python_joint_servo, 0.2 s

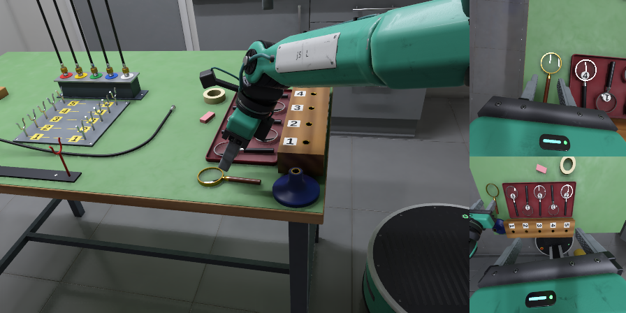R joints 113 16 -91 85 111 -97 70, 578 -4 294, 0 0 -100, 0 -100 0, 110. L joints 108 45 -122 105 74 -53 52, 663 241 63, 43 -4 -90, -24 -97 -7, 40. Torso joints 596. Camera 567 851 517, 11 -80 -59, -99 -7 -10
right.servo_j([1.965, 0.285, -1.596, 1.490, 1.940, -1.686, 1.223])
right.gripper.move(0.110)
left.servo_j([1.888, 0.780, -2.137, 1.831, 1.283, -0.930, 0.914])
left.gripper.move(0.040)
torso.move(0.596)

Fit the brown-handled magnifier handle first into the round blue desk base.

left.servo_j([1.853, 0.736, -2.118, 1.723, 1.487, -0.986, 0.768])
